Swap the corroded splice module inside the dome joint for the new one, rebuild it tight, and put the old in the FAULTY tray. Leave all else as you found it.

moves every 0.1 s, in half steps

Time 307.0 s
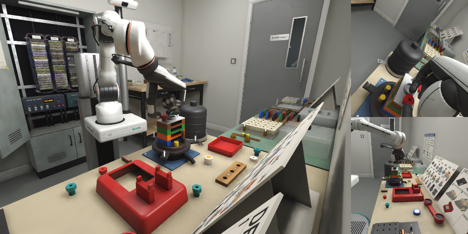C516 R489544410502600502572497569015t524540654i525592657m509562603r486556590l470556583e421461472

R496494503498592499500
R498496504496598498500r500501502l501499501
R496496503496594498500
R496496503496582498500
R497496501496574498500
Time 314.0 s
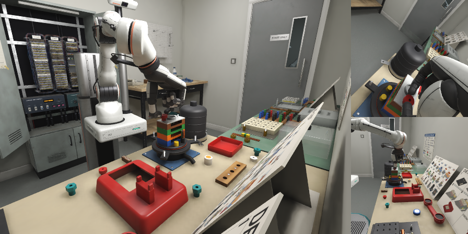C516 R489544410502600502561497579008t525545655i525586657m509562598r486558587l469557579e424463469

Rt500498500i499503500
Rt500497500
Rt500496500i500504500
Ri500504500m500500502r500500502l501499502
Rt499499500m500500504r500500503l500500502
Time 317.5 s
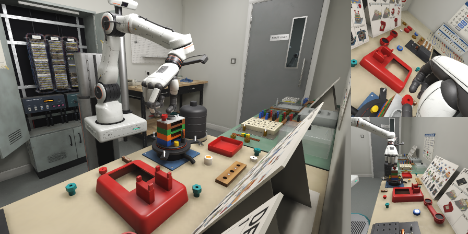C516 R489543410499600496439496421015t525541655i525593657m509562605r486557593l470555584e425453496

R502504501503598504500
R499506502504582502500t500504500i500495500
R499506502504544502500t500505500
Ri500495500
Ri501495500
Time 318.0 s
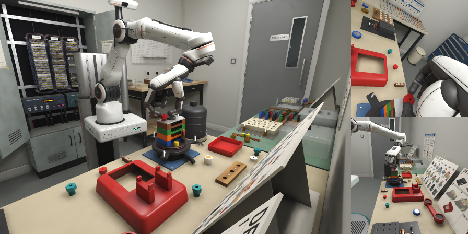C516 R489544410496600499403496475009t525545655i525589657m509562605r486557593l470555584e440463484

Rt500501500i501495500
R497500501500498500500t500497500i500499499
Rt500501499i500496498m500500499r500500499l500500499
R499500502500498500500m500500497r500500498l500501498
R499500502501482498500t500504499i501495498m500500496r499500497l500501497
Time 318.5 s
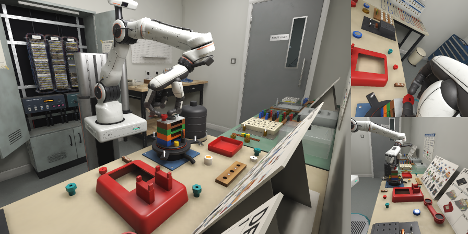C516 R489544410496600499404496474008t525545654i525587657m509562605r486557593l470555584e440463484

R497498501501446498500
R497498501500414500500m500500498r500500498
R497500501500406500500
R498500504501406498500l501500499
R498500504499404497500m500500499r500501499
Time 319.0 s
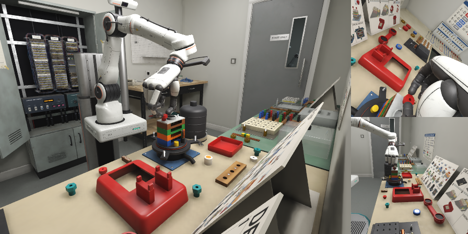C516 R489544410497600498444497417008t524545654i525586656m509562601r486557590l470556581e423452498

R498500504499404497500t500504498i500495498r500501498
R498500504499414497500
R496500503499424497500
R495502504499434497500t501505498i501494498m500500498l500500499
R497502505499440497500
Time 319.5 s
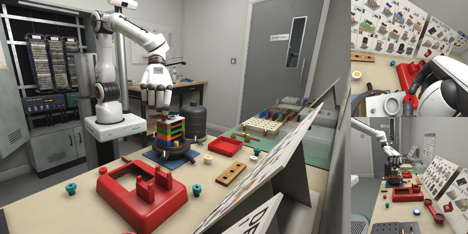C516 R489544410500600497518497402008t525545654i525587656m509562599r486558588l470556580e405448509

R498502504499448497500t500506498i501492497r499500499l500500498
R498502504501458498500t501506498m500500499r499500498
R496502503501462498500t501507498i502491497l500501499
R496502503501464498500t501507497i502490496m500501499l501501499
R496502503501464498500t501508497m500501498r500501499
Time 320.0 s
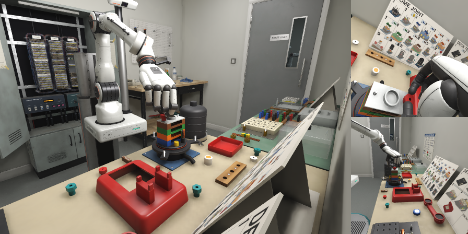C516 R489544410501600497556497417007t525546654i525587657m509562597r486558586l469557578e402448511

R498502504501464498500i502489495l501500499
R498502504501462498500t501509496i502488495r500501498
R498502504501462498500
R498502504501462498500t502510496i502487495m500500499l500500499
R498502504501462498500
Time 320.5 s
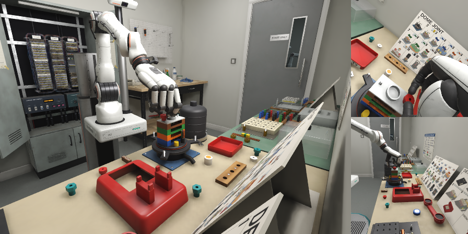C516 R489544410502600497581497441008t524546654i525587657m509563595r486559585l469557577e403448508

R498502504501462498500t502512495i502486494m500500498r500501499l500501499
R498502504503456499500
R499502502503446499500t502513494i503485493m500500498r500501498l501501499
R499502502501440498500
R499502502501434498500
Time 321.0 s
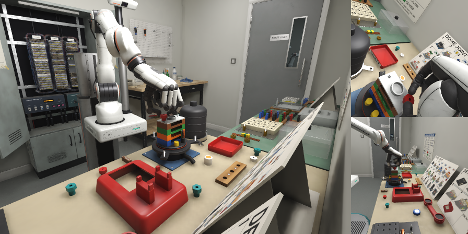C516 R489544409503600498599496483008t524546654i526587657m509563593r486560583l469558575e408450498

R498500504503422499500t502515493i502484492m500500499r500500499l500500499
R499500502502410501500
R499500502503406499500t503516493i503483491m500501498r500501498l500500498
R499500502503402499500
R499500502504424502500t502517492i503482490
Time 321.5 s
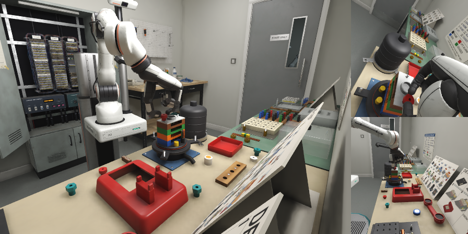C516 R489544410504600500579497561008t525546655i526587657m509564591r486561581l469559574e419459475

R499500502504462502500
Rt501509496i501490496
Rt500501500i501500500
R497498501t500499500i501501501
Rt500498500i501502501
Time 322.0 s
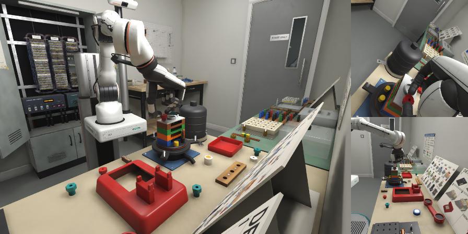C516 R489544410503600502568497574009t525545655i526587657m509564591r486561581l469559573e422462471

Rt500497500i500503500
Rt500497500i500504500m500500501r500500501l500500501
Rt500497500i499505499m500499507r500497504l501498505
Rm500498510r500496506
Rm500498510r500499504l502496505
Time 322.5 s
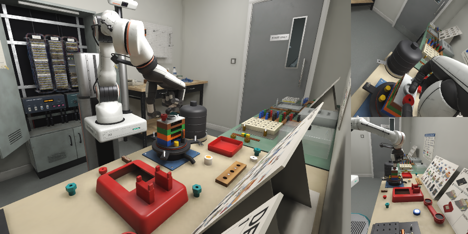C516 R489544410502600502568497573015t525541655i525592657m509562597r486558585l469557577e422462471

R499498502500498500500i499500500m500499507r500497505l501498504
R498498504500496500500m500500505r500498504l501498504
R498498504500494500500t500506500i500495500r500500507l500501505
hold
Rt500504500i501495500
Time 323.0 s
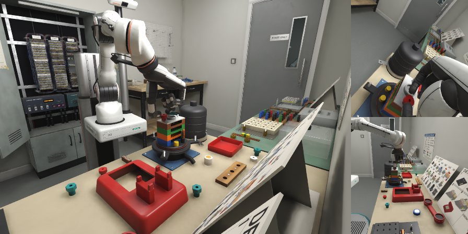C516 R489544410502600503565497576009t525545655i525589657m509561605r486557593l470555584e423462470

Rt500502500i501495500
R499498502t500497500i501495500
Ri500495500
Rt500503498i500496498m500500499r499500499l500500499
Rt501510496i501493495m500500496r500500496l501500496
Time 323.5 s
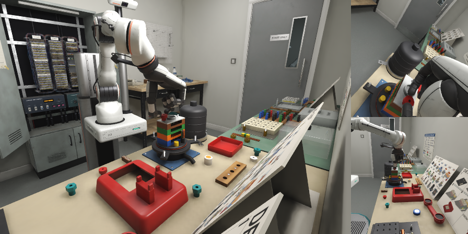C516 R489543410502600503566497575009t525543655i526585657m509562605r486557594l470555585e423462470

Rt501514494i502489493m500500495r500500496
Rm500500495r500500496l501501496
Rt501515494i502487494m500500495r500500496l501501496
Rm500500496r500500496
R497496501m500500496r500501496l500501497
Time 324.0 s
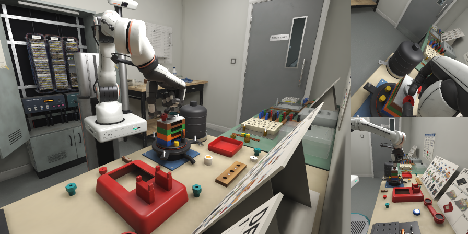C516 R489543410502600503566497575008t524544655i525585656m509562597r486557587l470557578e423462470

Rm500500496r500501496l500501497
R499494502
R499488502m500500496r499501496l500501497
R499482502
R497476501m500501497r499501497l500501498
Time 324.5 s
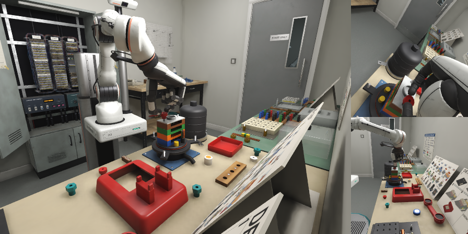C516 R489541410502600503566497575008t524544655i525585656m509562591r486558581l469558574e423462470

R497480501
Rm500502498r500502499l500501499
R499498502
R499498502
Rr499502499
R503492499
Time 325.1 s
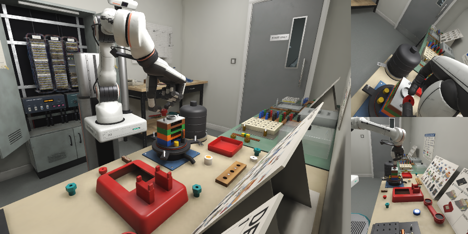C516 R489539410502600503566497575009t524544655i525585656m509564589r486560580l469560573e422462471

R509480496
R526486489
R547508480
R568536471
R585556462
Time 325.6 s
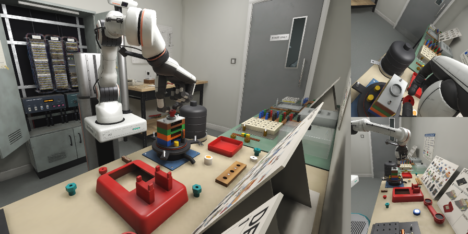C516 R499540406502600503566497575009t524544655i525585656m509564589r485561579l469560572e429468464

R593570459498506499500
R592578461497516501500
R588582464497524501500
R584584463497528501500
R573582467497526501500
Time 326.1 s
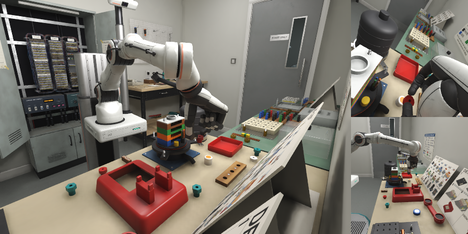C516 R523561395498600504576499565009t524544655i525585656m509564589r485561579l469560572e443489451

R557576474497522501500
R539566483496518498500
R525554488496512498500
R511542492497508496500
R505536496
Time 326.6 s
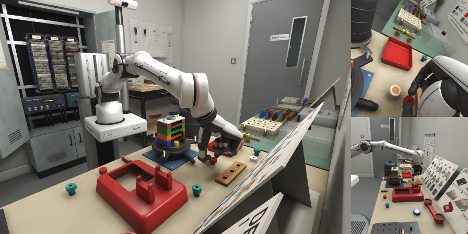C516 R533578390497600505585500553009t524544655i525585656m509564589r485561579l469560572e449500448

R501526498496502498500
R498518499
R499512502
hold
hold
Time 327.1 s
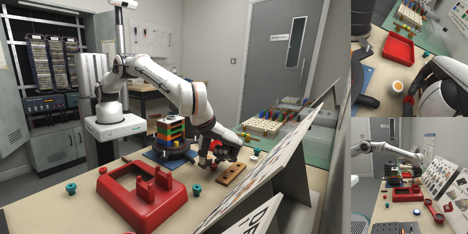C516 R534583390497600503585500552009t524544655i525585656m509564589r485561579l469560572e449501448

R497500501
R497498501t501512495i502490496
Rt500504499i500497499
Rt500499500i500501500
Rt500498500
Rt500497500i500502500
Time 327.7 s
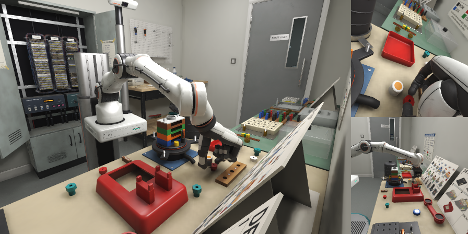C516 R534583390497600503585500552009t524544655i525585656m509564589r485561579l469560572e449500448

Rt500496500i499505500m500499503r500499502l500499502
Rt500495500i499508500m500499508r500500505l500500504
Rt500497500m500499508r500497508l501498505
Rm500500509r500499504l502497508
Rm500500508r501496506
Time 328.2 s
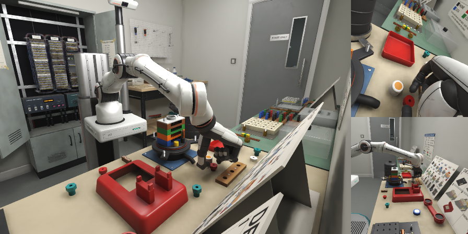C516 R534583390497600503585500552018t524538655i524594656m509563597r485559586l469558577e449500448

Rm500499507r500498507l500500504
Rr500499506l500500503
R499494502m500500502r500500503
R499480502r500500501
R496460503500504500500t500498500i500503500l501499501
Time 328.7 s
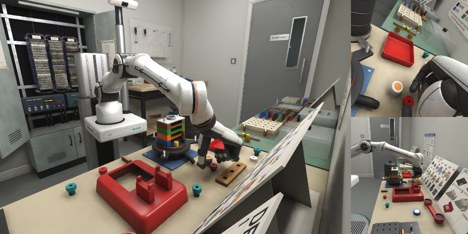C516 R534581390497600503585500552018t524538655i524594657m509562605r486557593l469556584e449500448

R490442506501514498500t499494500i499507500
R480428512501524498500i499506500
R472426519498532499500
R467426523498540499500
R463430526498544499500
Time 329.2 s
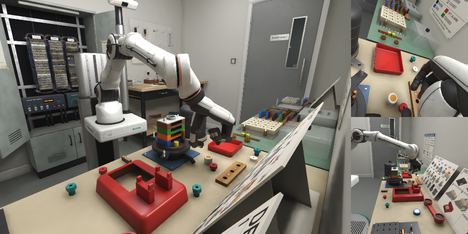C516 R529564394500600504595499530027t523533655i523601657m509562605r486557594l470555585e439478458

R460432528498548499500
R458436532498550499500
R454438534498552499500
R448438538496554500500
R443444542496556500500
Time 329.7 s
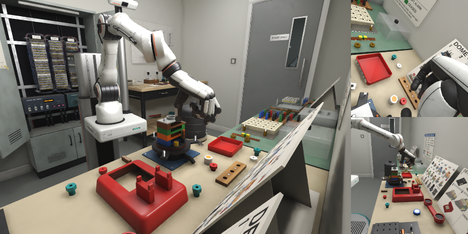C516 R517546402503600501598497481028t523532655i523601657m509562605r486557594l470555585e422456483

R438452546497554501500
R433466548499552502500
R428484552498550504500
R436508547498540504500
R452530533498526504500
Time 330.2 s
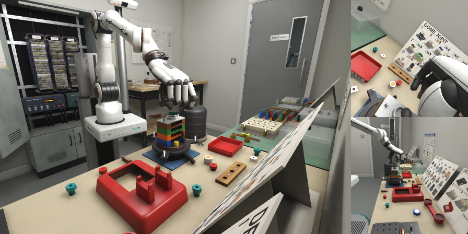C516 R500540415505600498578495438028t523532655i523601657m509562605r486557594l470555585e404448508

R472538519498516504500
R489526508
hold
hold
hold
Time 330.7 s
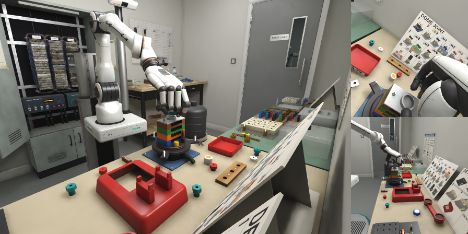C516 R496545417503600497573496432028t523532655i523601657m509562605r486557594l470555585e402448511

hold
hold
R496500498
hold
hold
hold
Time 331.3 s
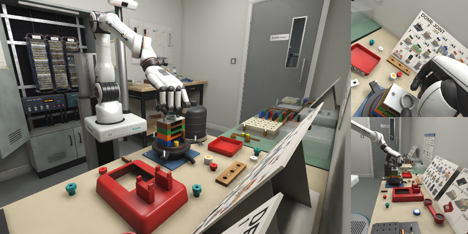C516 R496545417503600497573496432028t523532655i523601657m509562605r486557594l470555585e402448511

R499506502
R499512502502498501500t501506500i501497500
R497510501t501509500i501495500
R498502499500500500500i501495500
Rt500503500i500495500
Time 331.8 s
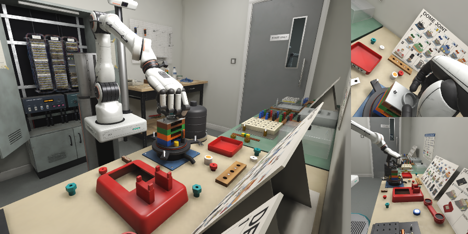C516 R496547417502600498574497433018t524540655i524596657m509562605r486557594l470555585e403448510

Rt499496499i500495500
Ri500495500
Ri501495500
Rt500499500i500495500
Rt501503500i500499499
Rt501506499i500497498m500500499r500501499l500500499
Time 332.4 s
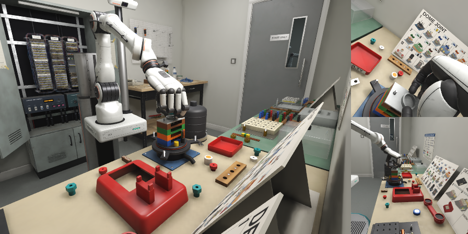C516 R496547417502600498574497433018t523536654i525590657m509562605r486557594l470555585e403448510

Ri501497498m500500496r500501497l500501497
Rt501505499i501496499m500499495r500500496l501500496
Rm500500495r500500496l501501496
Rt501505499i501495498m500500495r500500496l501501496
Rt500506499i500494498m500500496r500500496l501501497
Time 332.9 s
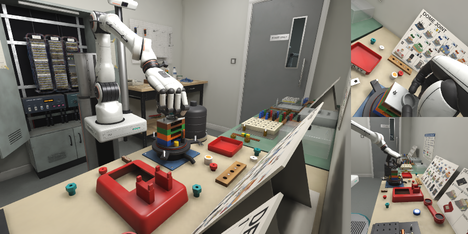C516 R496547417502600498574497433016t524539655i525590657m509562599r486557588l470557580e403448510

R497498501i501493497m500500496r500501496l500501497
R497496501t501507498m500500496r500501496l500501497
R497494501
R499492502t501504498i501495498m500500496r500501496l500501497
R499488502m500501497
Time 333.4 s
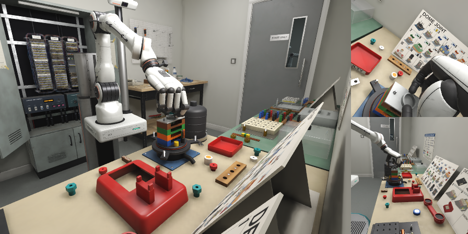C516 R496546417502600498574497433016t524539655i525590657m509562593r486558583l469558575e403448510

R498486499t500504498r499502498
R498486499m500501500
R498488499
R499488502
R499488502
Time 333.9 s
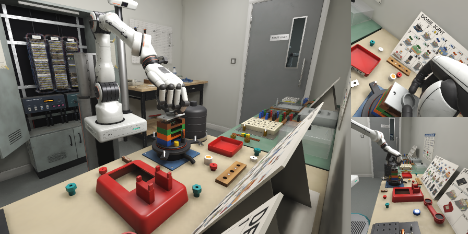C516 R496543417502600498574497433016t524539655i525590657m509563591r486560581l469559574e402448511

R499484502
R498484499
R498488499
hold
hold
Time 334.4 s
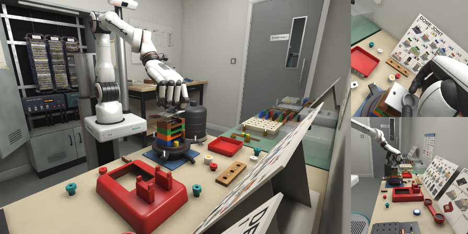C516 R496540417502600498574497433017t524539655i525590657m509563591r486560581l469559574e402448512

hold
R499486497
R502476492500502500500
R511480476500504500500t500505498r500501500
R521496457500506500500
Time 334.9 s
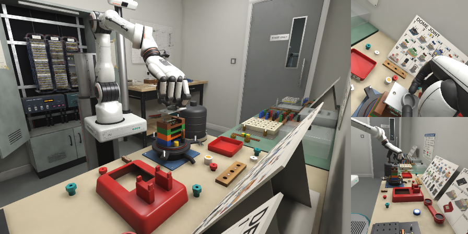C516 R498537413502600498572497431017t524539655i525590657m509563591r486560581l469559574e403448510

R530516437500508500500
R534532425500512500500
R536546422498516499500t501506498i501495498m500500499r500501499
R536554422498518499500t501507498i501494498l500500499
R534564425496518498500t501508497i501493497m500501498r500501498
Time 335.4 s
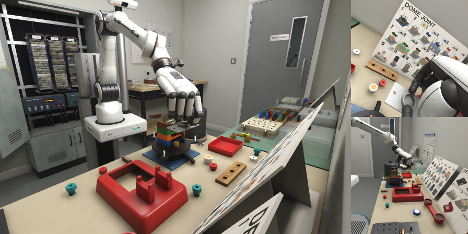C516 R508548393501600499563498422016t524539655i525590657m509563590r486561581l469559573e417452493

R530572432496520498500t501509497i501492497l500501499
R526580444496520498500i501491497
R522584451496518498500
R516586463496516500500i501491496
R510580478496512500500t501510497
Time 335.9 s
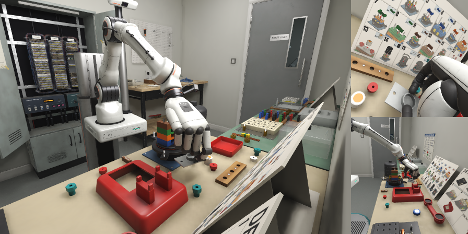C516 R514571379501600498550498413017t524539655i525590657m509564589r486561579l468560572e430461478

R506568489496508498500
R500552496496506498500
R498540499498504499500
R498530499498502499500
R497524501t501507497i501494497
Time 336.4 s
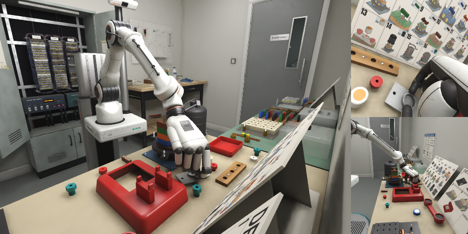C516 R515584378501600497546497411017t524539655i525590657m509564589r486561579l468560572e435466473

R499518502t501505498i501496498
R499508502m500499501r500500501l501499501
Ri501495498
Rt500506498i501494498
Rt500507498r499500499l501500500
Rt500508497i501492497m500501499
R497502501t500509497l500501499
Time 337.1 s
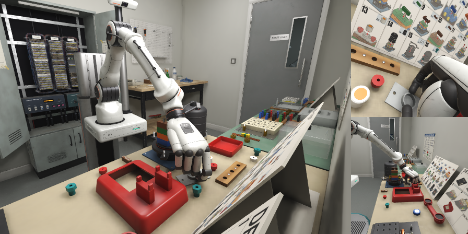C516 R515585378502600497546496411017t524539654i525590657m509564589r485561580l469559573e436466472

Rt500507498i501493498
Rt500503499i500498499m500499500l501500500
Rt500499500i500501500m500499501r500500501l501499501
Ri500502500
R495500502t500497500i500503500
Rt500497500i500503500
R497498501t499494500i499507500m500499502r500499501l501499502
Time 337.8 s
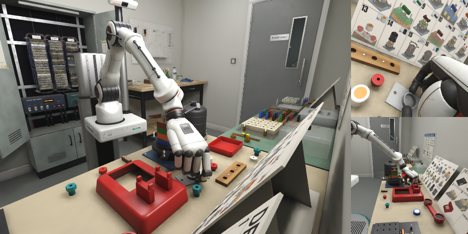C516 R515585378502600497546497411020t524536654i525593657m509563590r485561581l469559573e436466472

Ri499507500m500499508r500498506l501497504
Rt500498500m500498510r500499506l501496505
Rm500499510r500499505l501499507
R499494502m499500507r500500503l501500505
R499482502m499501505r500500503l501501504
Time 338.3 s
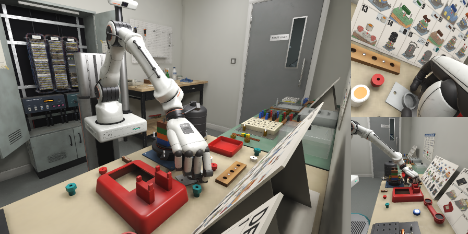C516 R515585378501600497546497411026t524533654i524600657m509561602r486559588l469556581e436466472

R499464502r500500503l501500503
R497444501r500500503
R496430503500496500500
R495412509500490500500r500499502l500500501
R491396516500486500500
